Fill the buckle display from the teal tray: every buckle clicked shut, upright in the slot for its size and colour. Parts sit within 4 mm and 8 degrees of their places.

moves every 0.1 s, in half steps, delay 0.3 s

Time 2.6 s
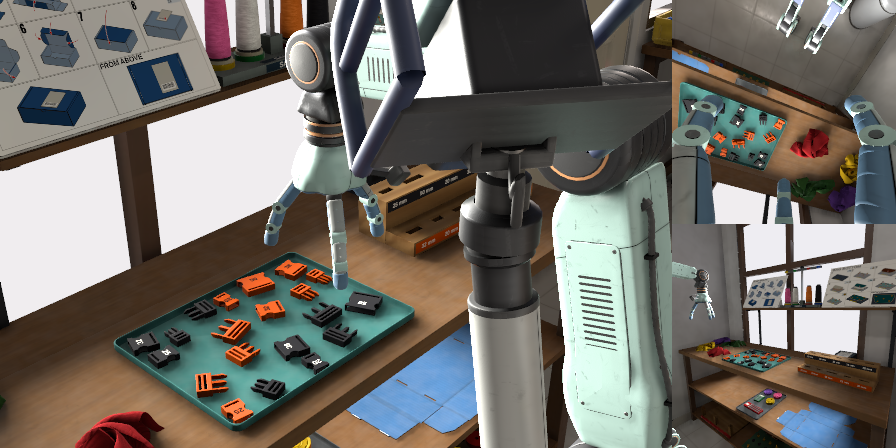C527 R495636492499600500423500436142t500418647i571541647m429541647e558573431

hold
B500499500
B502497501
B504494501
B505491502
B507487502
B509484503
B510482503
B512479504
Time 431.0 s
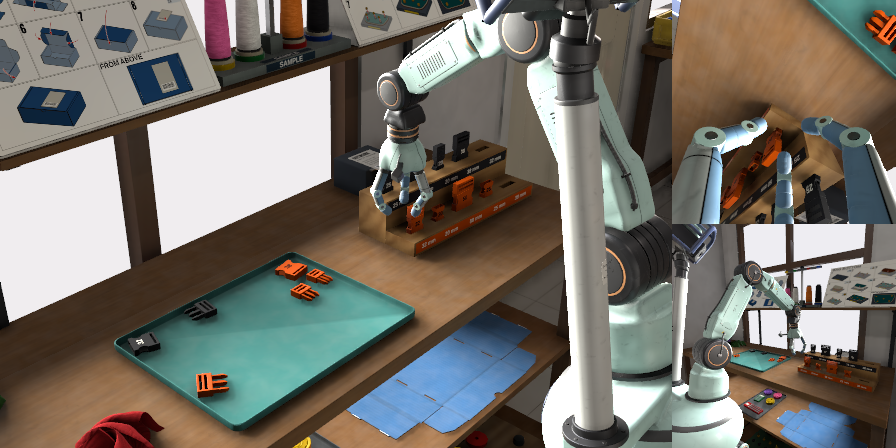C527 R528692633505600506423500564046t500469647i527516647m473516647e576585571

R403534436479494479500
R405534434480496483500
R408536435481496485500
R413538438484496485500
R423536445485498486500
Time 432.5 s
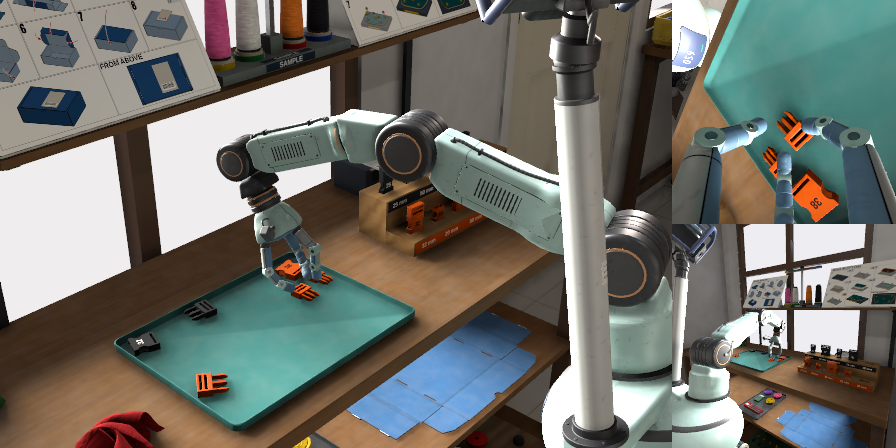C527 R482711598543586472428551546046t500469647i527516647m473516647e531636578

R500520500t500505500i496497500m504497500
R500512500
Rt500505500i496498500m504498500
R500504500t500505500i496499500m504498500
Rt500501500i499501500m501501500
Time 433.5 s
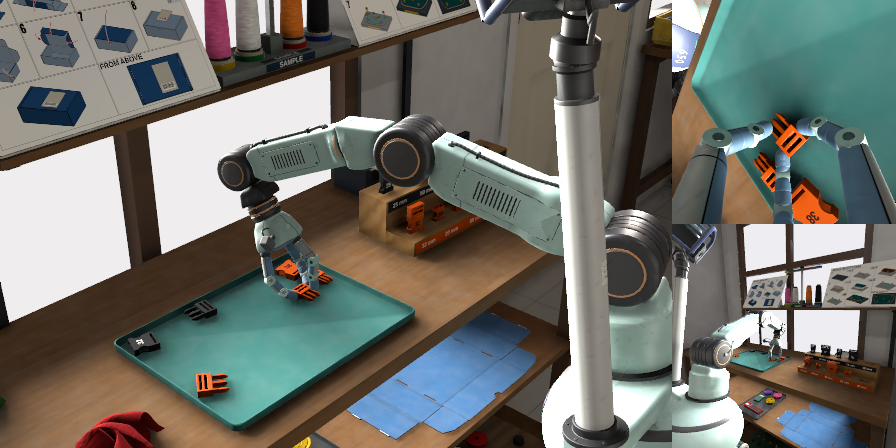C527 R482716598543586472428551547033t500477645i523511646m477511646e530638578

hold
hold
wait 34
R500486500500500503500
R504470502501500504500
R524456519510504505500
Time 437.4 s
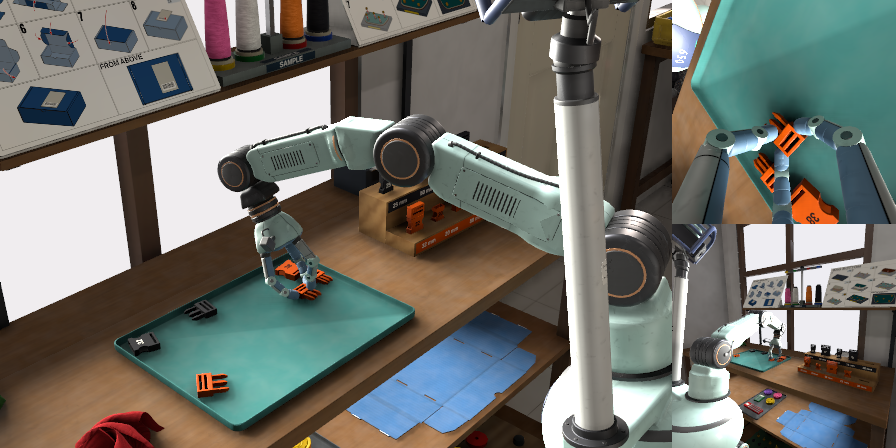C527 R482716598543586472428551547027t500483643i522508645m478509646e530638578

R549450537518506505500
R569450551526506509500
R583454558534504515500
R591460561540500521500
R594462561542498524500
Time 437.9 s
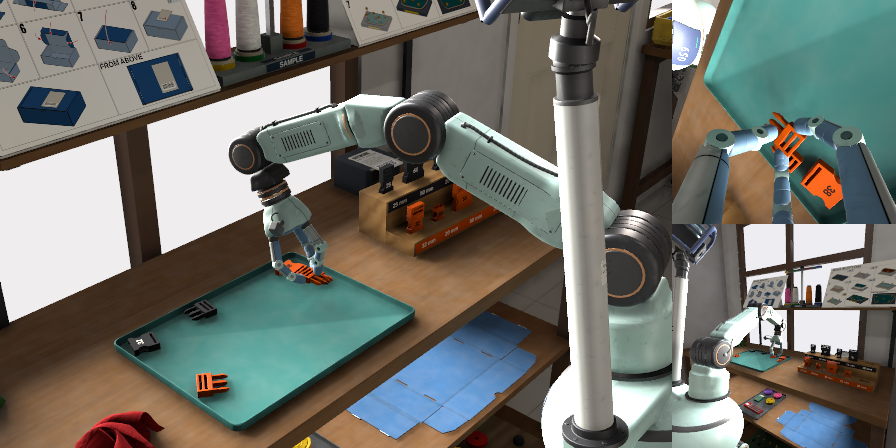C527 R487708602539589477427545552027t500483643i522508645m478509646e536625578

R593464560542496527500
R593464560543492531500
R594466561545490535500
R594468561543492537500
R597470564542492538500
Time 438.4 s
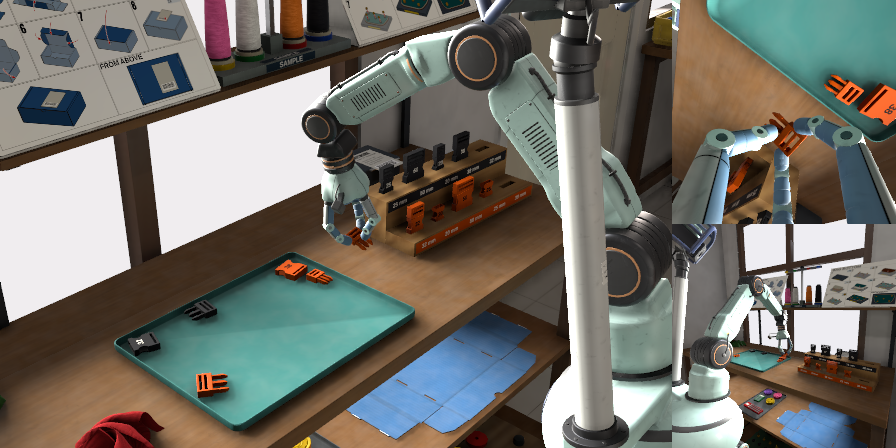C527 R510697620519598511422508562027t500483643i522508645m478509646e561593571

R595474563539492538500
R594476564535494536500
R594478567530496537500
R593480570527498537500
R595480571523496538500
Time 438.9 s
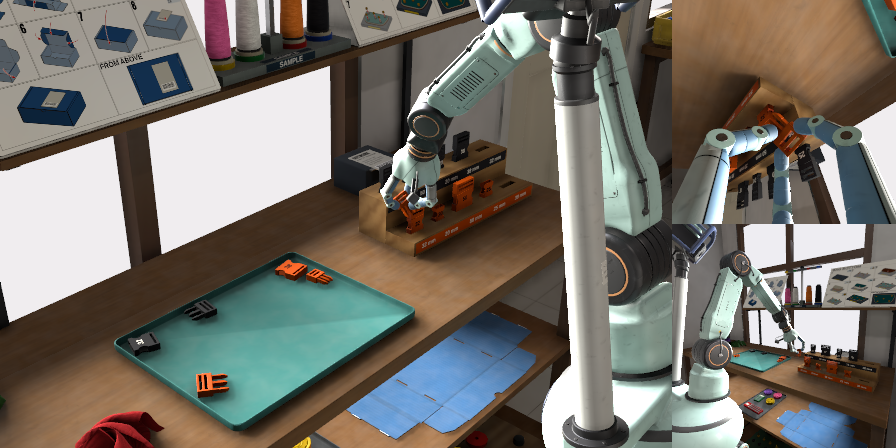C527 R535688639483586547424458550027t500483643i522508645m478509646e586576558

R592486574519494539500
R589494576516494539500
R587500578513494536500
R583506579512496532500
R577518584510502518500
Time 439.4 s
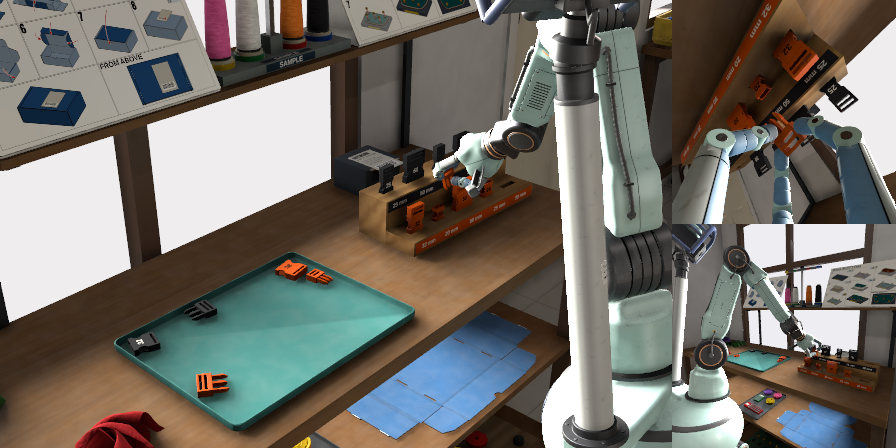C527 R559683658453562563445424534027t500483643i522508645m478509646e593577563

R567530585507508505500
R549540577
R533546564500504500500
R514540543
R501528523
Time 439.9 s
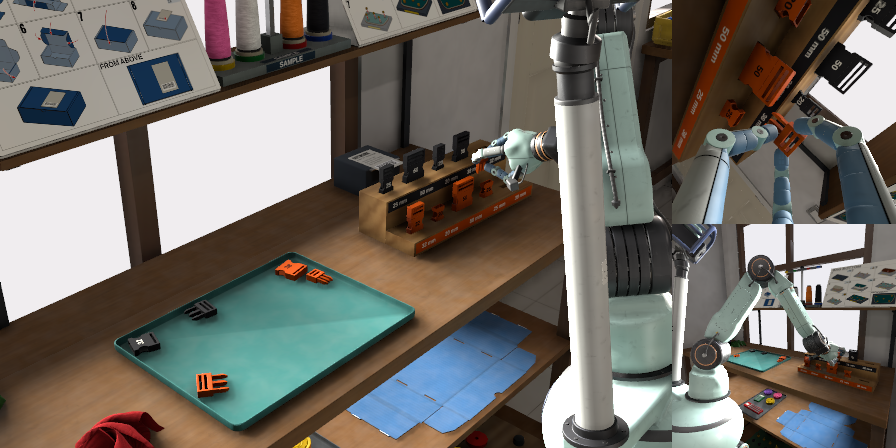C527 R580686680440544567463411526027t500483643i522508645m478509646e602588588

R498514507
hold
R500500500
hold
hold
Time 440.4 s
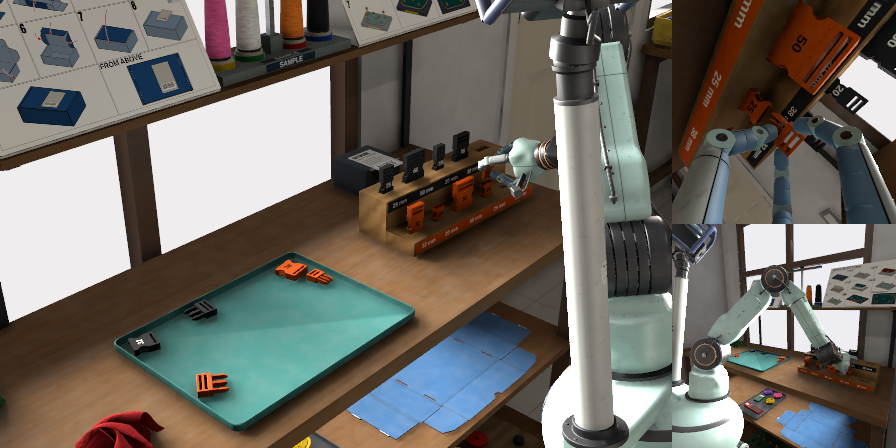C527 R585695690441544568463411526027t500483643i522508645m478509646e606597599

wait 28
R498500501497500500500
R500504503494502500500
R501508502492504499500
R501512502
R501512502497500500500
R500512500
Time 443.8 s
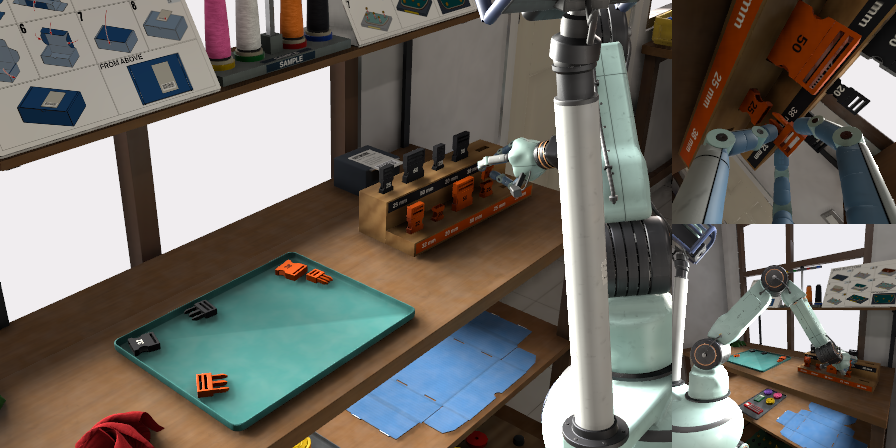C527 R585695691442546567463411528027t500483643i522508645m478509646e605597599

R500510500
R500512500
R500512500
R500510500
R500510500
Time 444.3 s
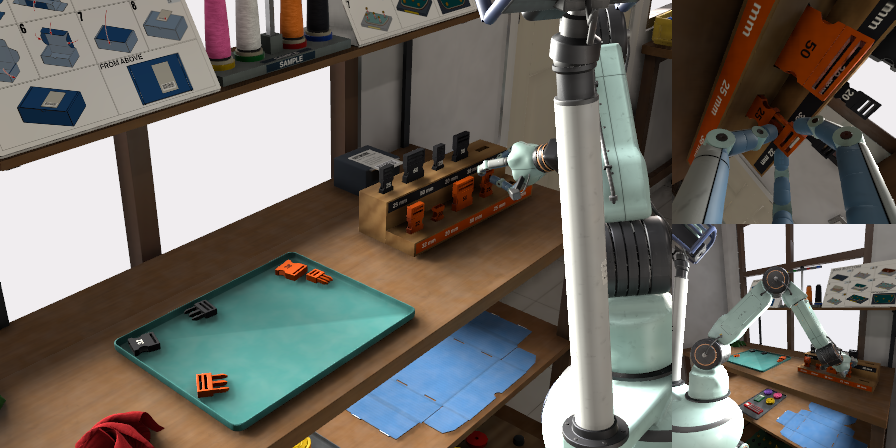C527 R585698691443548566463412531027t500483643i522508645m478509646e605598600

R500512500
R500512500
R500512500
R500510500
R500504500
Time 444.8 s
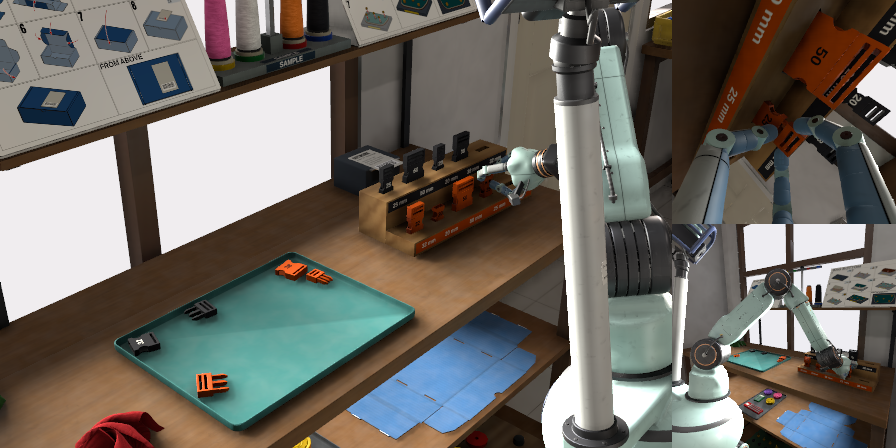C527 R585702691443548566463412531027t500483643i522508645m478509646e606600602

R500498500
R500494500
hold
hold
hold
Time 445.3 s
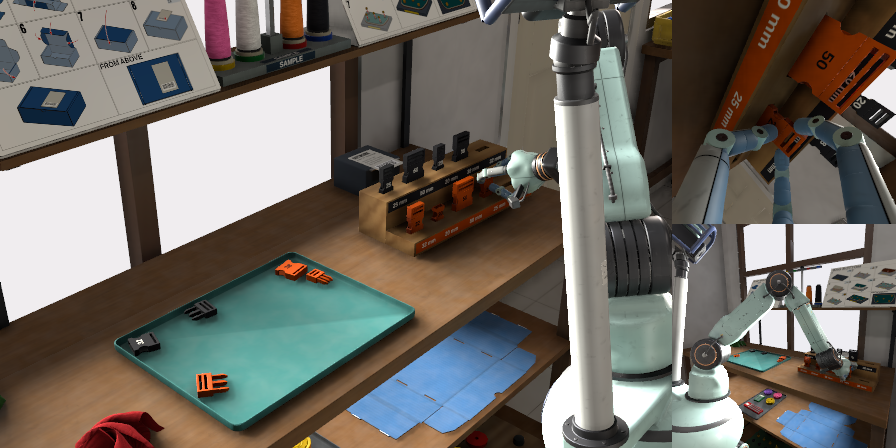C527 R585703691443548566463412531027t500483643i522508645m478509646e606601603

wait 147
R500502500
R500504500
Rt500496501i494500498m507500498
Rt500491503i500504500m501503500
Rt500488503i504506501m496506501
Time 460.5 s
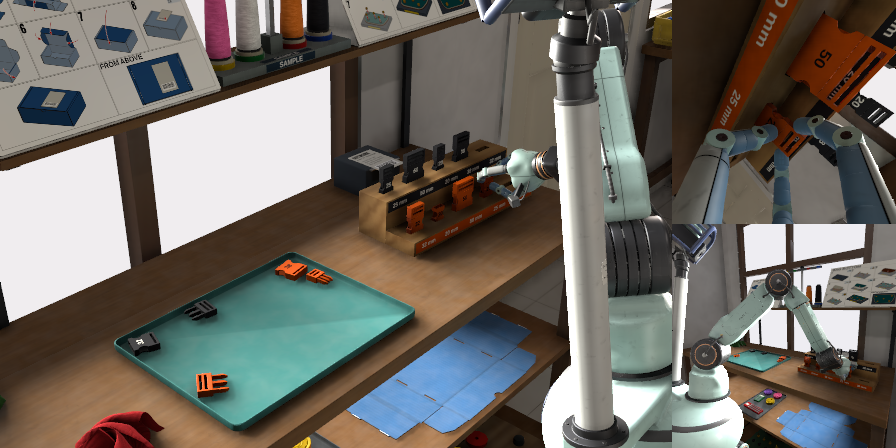C527 R585702691443548566463412531027t500483643i522508645m478509646e606600602

Rt500490502i504506501m496506501
Ri503506501m496505501
R500498500i501503500m498502500
R500486500503500500500i500501500m499500500
R500470497
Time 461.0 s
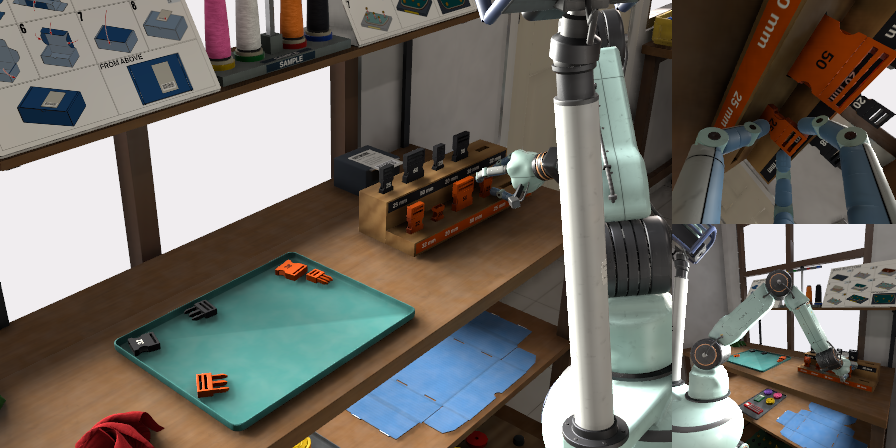C527 R585703691443548566463412531039t500473646i525512646m476513646e606601603

R495448486506500498500
R486430469506500495500t500496500i504502500m496502500
R461438444504498489500
R435456424498494483500
R419474417494492478500
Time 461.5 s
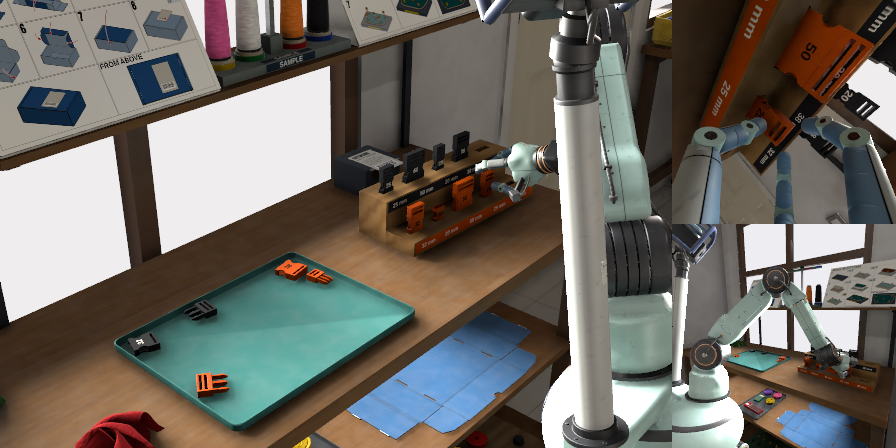C527 R585696690443546568463412529046t500469646i527516647m473516647e605596598

R413484419494490476500
R410490422496486474500
R406494423496482474500
R404498427496480477500
R403502429497480479500
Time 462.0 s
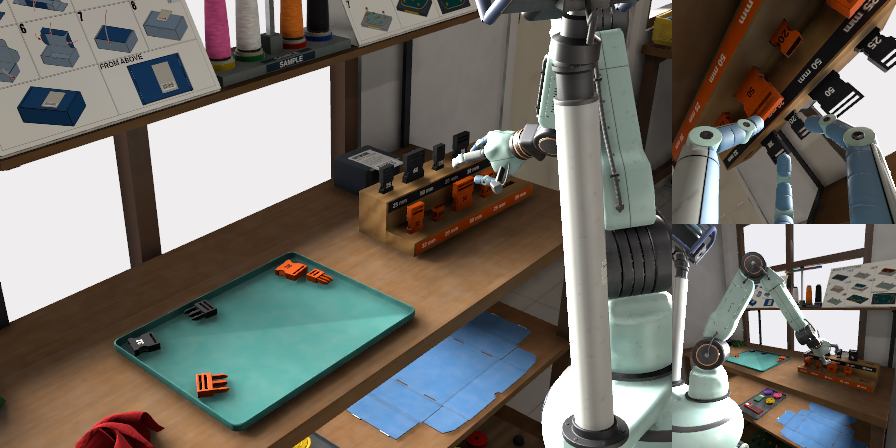C527 R568685670448556565447420527054t500465646i530518647m469518647e595582576

R404504430498478480500
R401506430497476481500
R401508433497476481500
R401508436500476482500
R399510434501476483500
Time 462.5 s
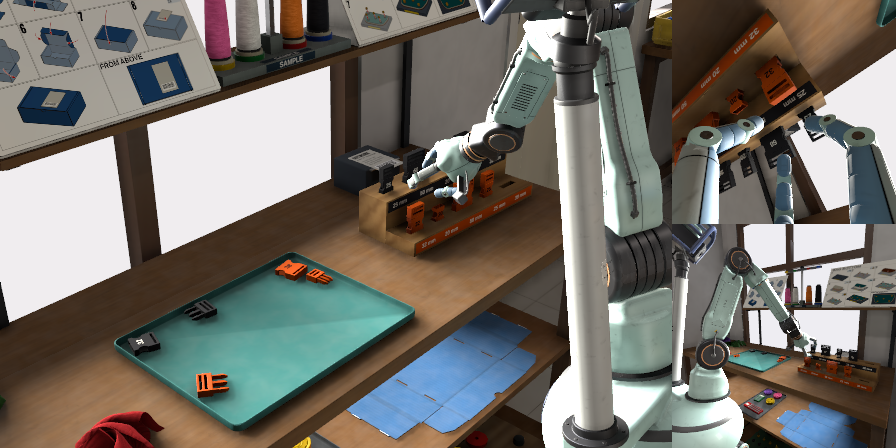C527 R542685649451568555427434517054t500465646i530518647m469518647e590576561

R401512433501476483500
R399512434501476483500
R398516433503476482500
R398518433503478482500
R398516433504480480500
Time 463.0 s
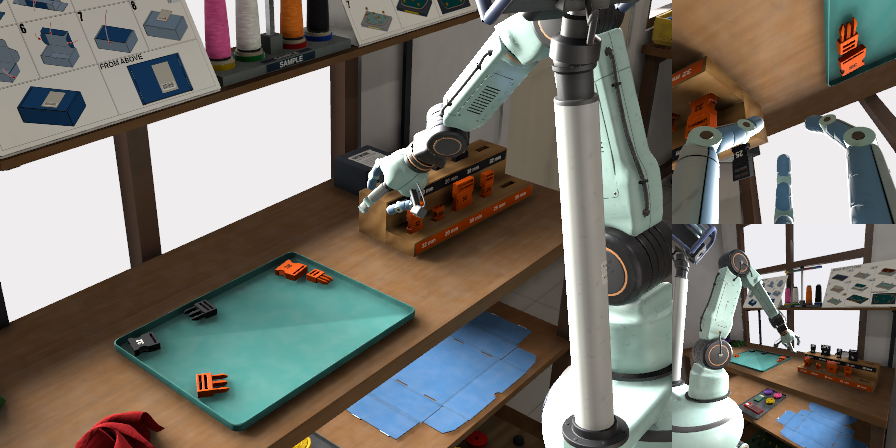C527 R518687632453576545415447502054t500465646i530518647m469518647e585577558

R398516433506482479500
R399518434506484479500
R398518435504484480500
R398516435505486482500
R399516437507488486500
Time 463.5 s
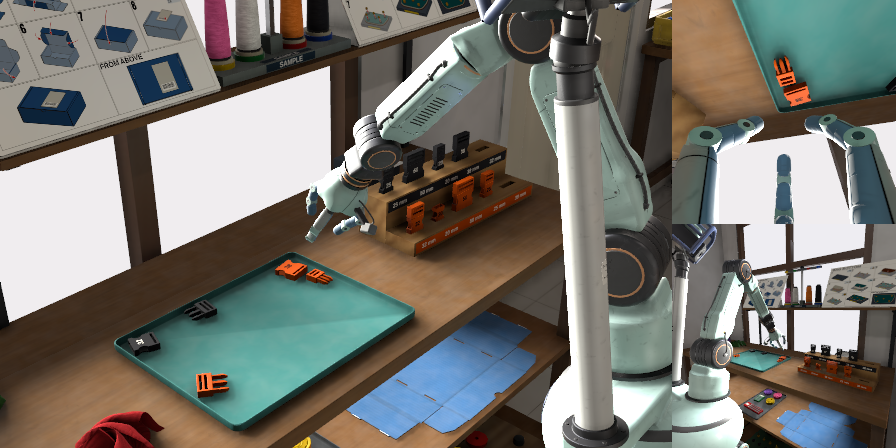C527 R491691614460583539408464482054t500465646i530518647m469518647e571582559

R401518436506490489500
R401518436506490492500
R398520435508490493500
R399520437506494498500
R401520436504494499500
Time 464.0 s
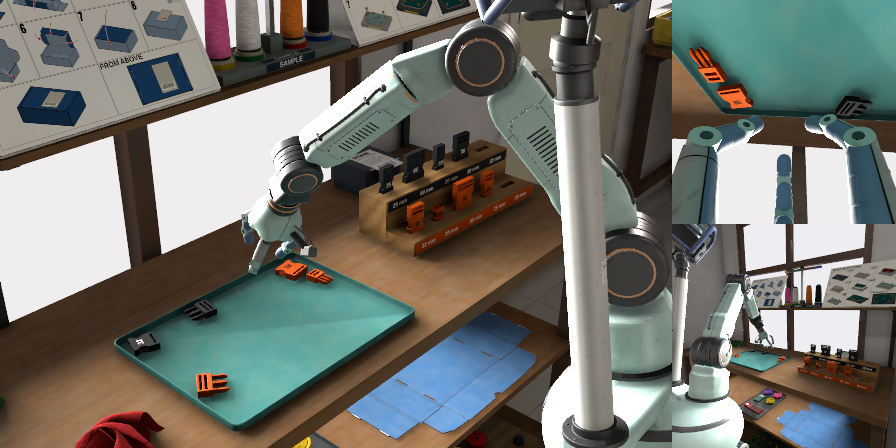C527 R463696595469586540407481469054t500465646i530518647m469518647e551594556

R402522434504494502500
R403524436505496503500
R413524443504498505500
R427522450502498506500
R448520466
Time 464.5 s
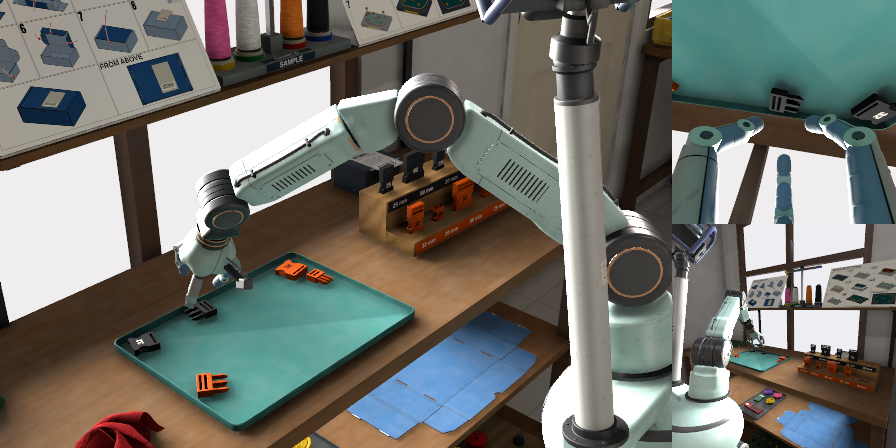C527 R434702575471586543408488462054t500465646i530518647m469518647e531613547

R473516484503500503500
R489508494
hold
R500500500500500500500
hold
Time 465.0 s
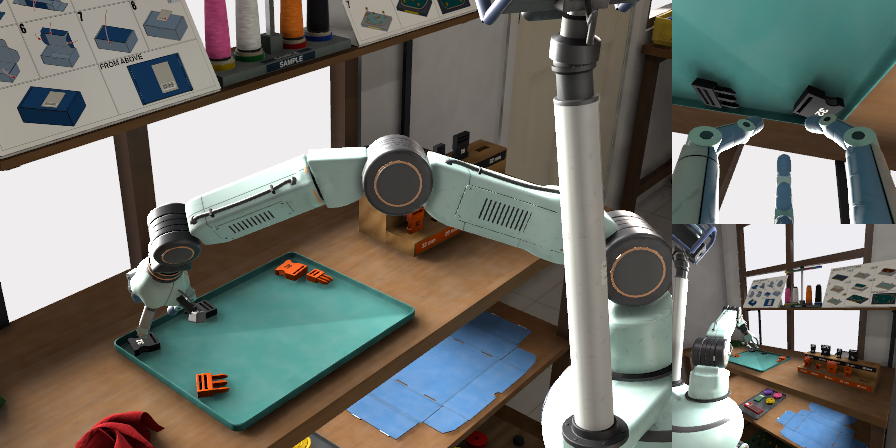C527 R417708564469584545409487461054t500465646i530518647m469518647e520632539

R500500500
R500500500
R502508499
R503516497
R502514499
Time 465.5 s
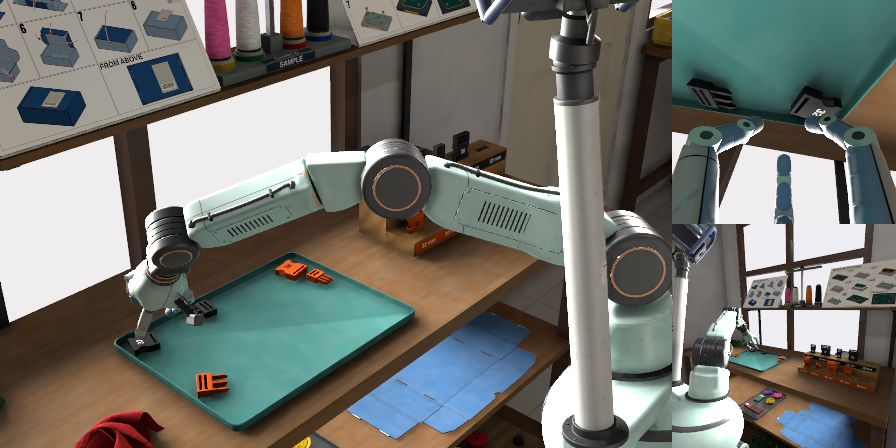C527 R417708564469584545409487461054t500465646i530518647m469518647e520633539

R500508500
R504504502
R510504499
R518502500i502499501
R530502498i504498501
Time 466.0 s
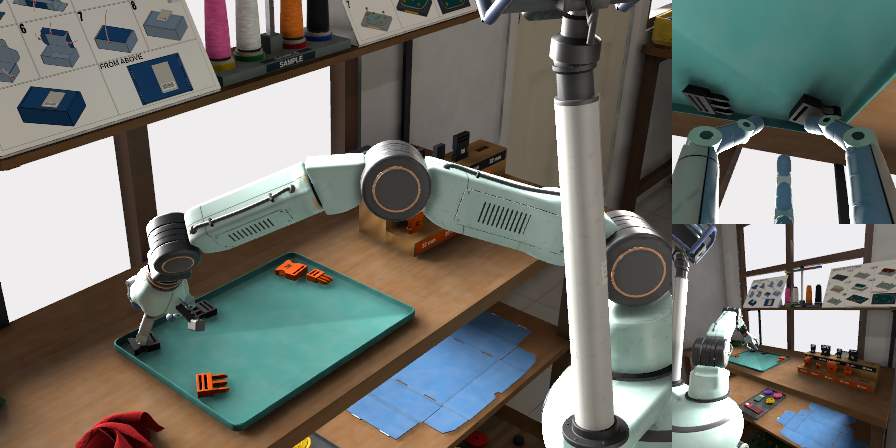C527 R417711563469584545409487461054t500465646i529518646m469518647e520634539

R551502498
R572502498i505499501
R585502497i506499501
R588502494
R591502494i507499501
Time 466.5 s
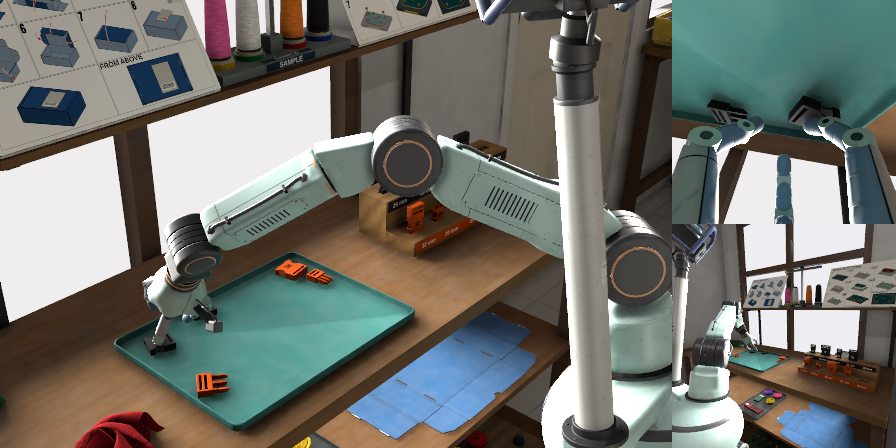C527 R426711563468583545409486461053t500465646i528518646m469518647e524624540

R591502494
R584502495i507499502
R575504498
R557504498i507498502
R536502498
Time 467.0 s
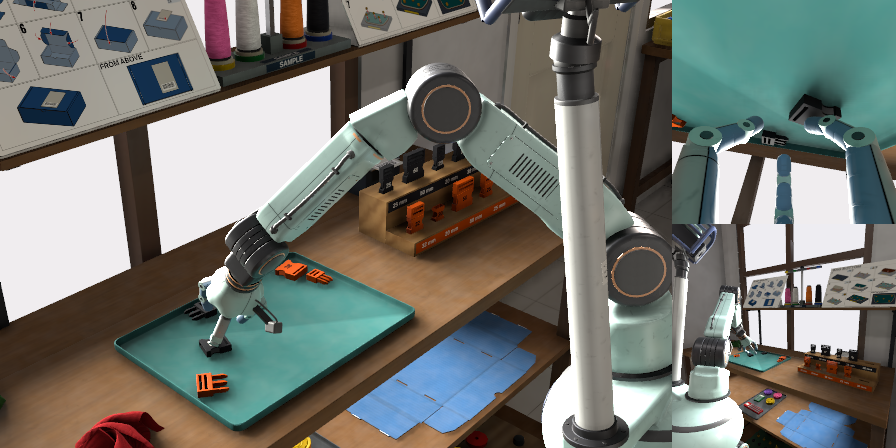C527 R450711561468584545409486460054t500465646i529518646m469518647e536605542

R516496500
R503488503500502497500
R496484498499502490500
R492484494496502480500i500501499
R488490489490502464500i496502499
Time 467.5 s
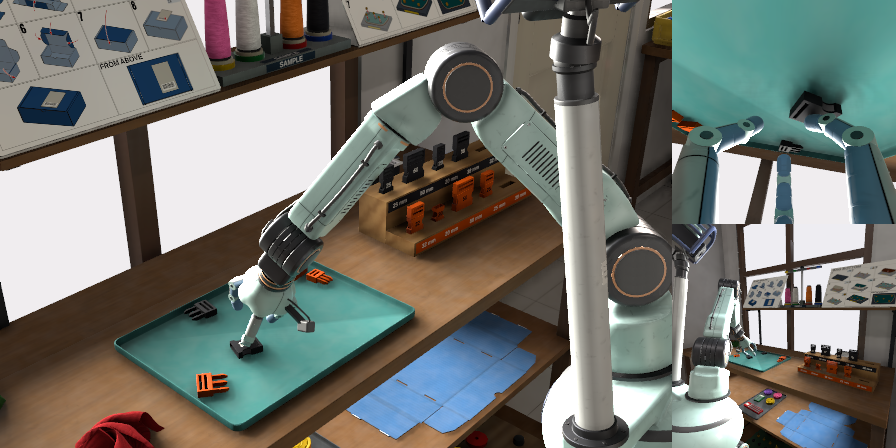C527 R462710561469584544409487461055t500465646i533516648m469518647e543597543

R484496485486500451500i495501499
R484502482481500445500i497501499
R484506482478500448500
R485508483479500452500
R487510485480500456500
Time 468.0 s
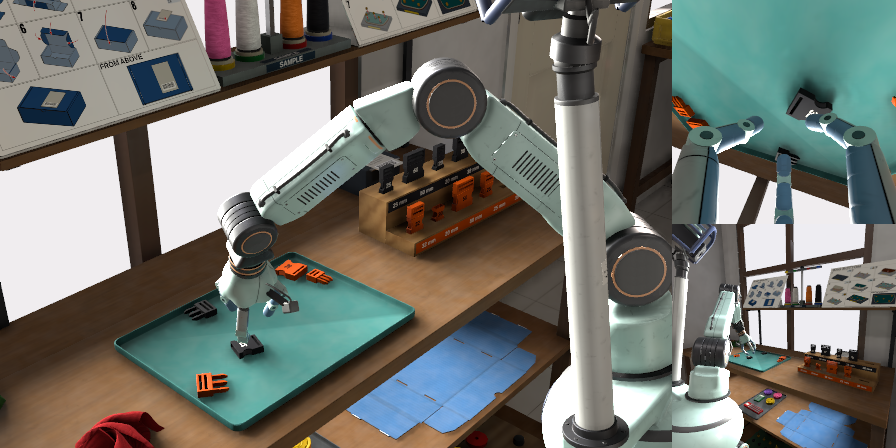C527 R459707558496592538408512462055t500465646i532517647m469518647e538603542

R489514488484500466500
R493516492487500477500
R499508496494500487500
hold
R500500500
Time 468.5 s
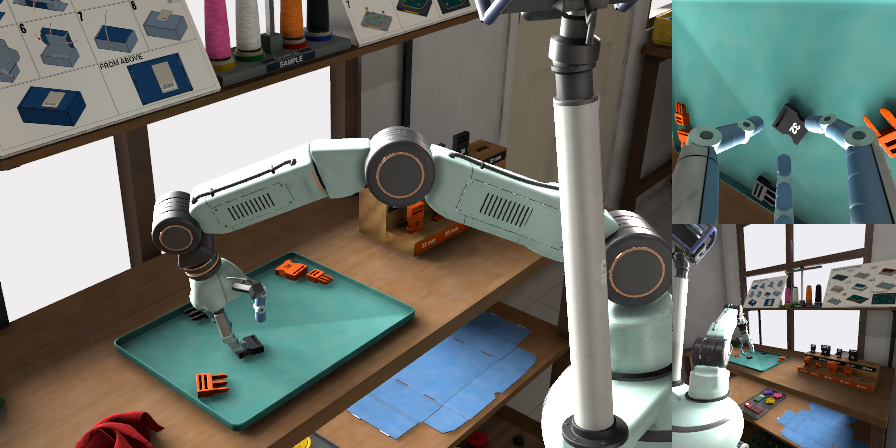C527 R457710554531592522418538457055t500465646i531518646m469518647e522629541

hold
hold
hold
R502504499
R503510497501500502500
R503514497
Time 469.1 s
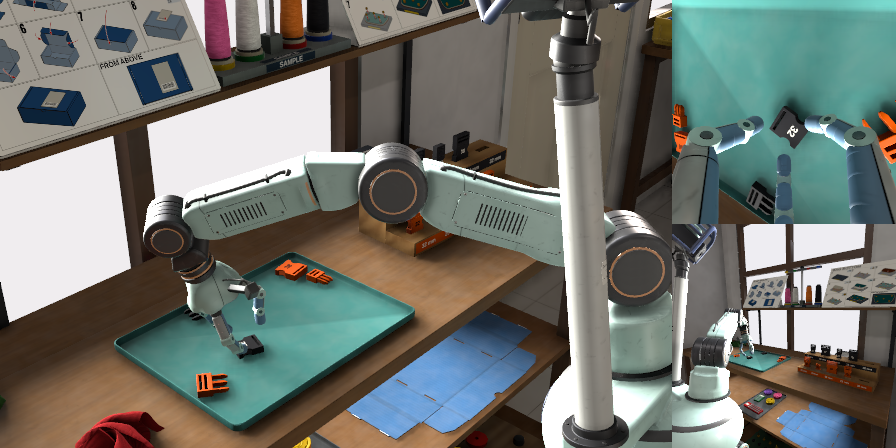C527 R457711553537591520420542456055t500465646i531518646m469518647e519636541

R502516499
R500518500
R500516500t500505500i495497500m505497500
R500510500i491495500m509495500
R500506500t500505500i495497500m504498500
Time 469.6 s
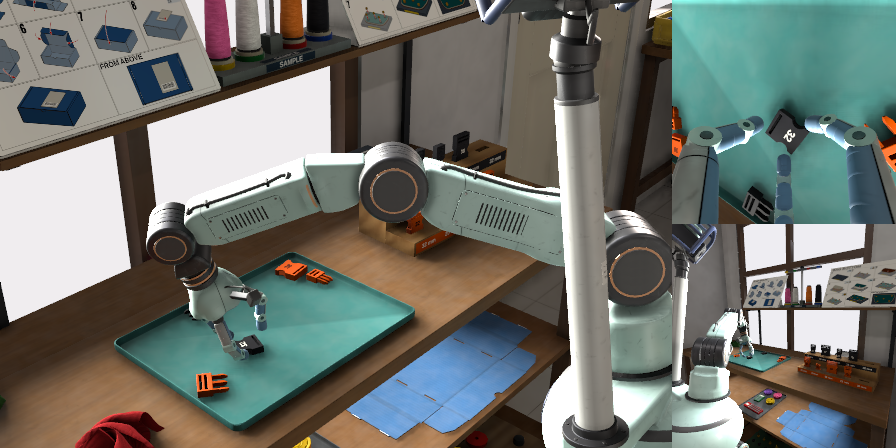C527 R458714553536591520420541456055t500465646i531518646m469518647e520635541

Rt500505500i500501500m500501500
Rt500505500m500501500
Rt500501499i495499499m505498499
Rt500503498i491496497m510496497
Rt500505498i487494496m513494496
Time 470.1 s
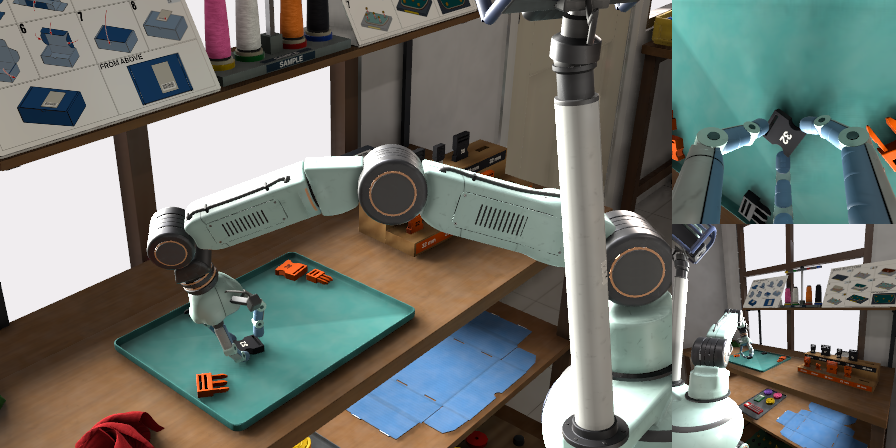C527 R458716553536591520420541456043t500473646i527514646m473514646e519636541

Rt500505498
Rm512496496
hold
hold
hold
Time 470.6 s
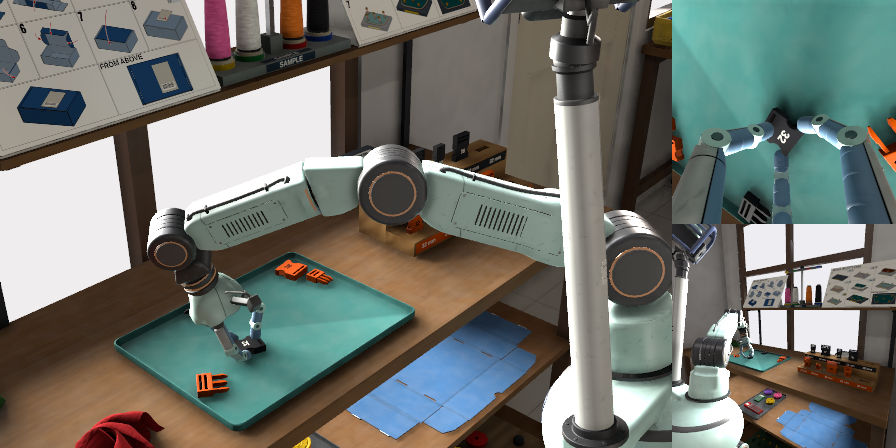C527 R458716553536591520420541456036t500478644i526511646m475510646e519636541

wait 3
Rm512497496
Rt500498501i491499498m509498497
Rt500492502i498502499m502502499
Rt500487503i504506501m496506501
Rt500488502i505507501m495507501
Rt500493501i505507501m495507501
Ri504506501m496507500
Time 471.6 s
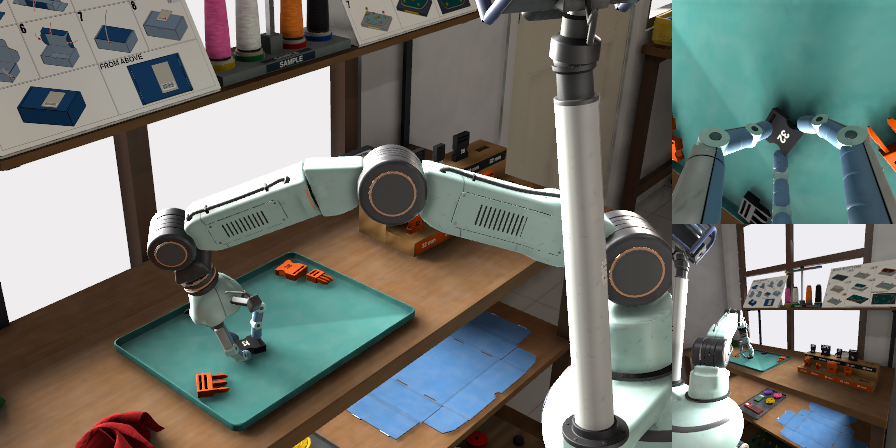C527 R458716553536591520420541456037t500476644i526511646m474510646e519636541

Ri504506501
Ri504506501m497506501
R500498500
R500492500i504506501
R500482500m498503501
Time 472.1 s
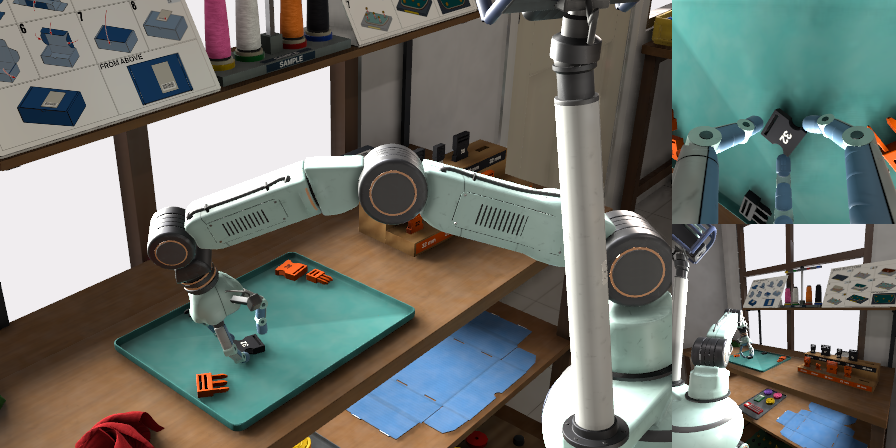C527 R458716553536591520420541457053t500465647i530516646m470517646e519636541

R500474500i500499500m500499500
R500478500i498497500m501497500
R500486500
Ri498498500m502498500
R500498500
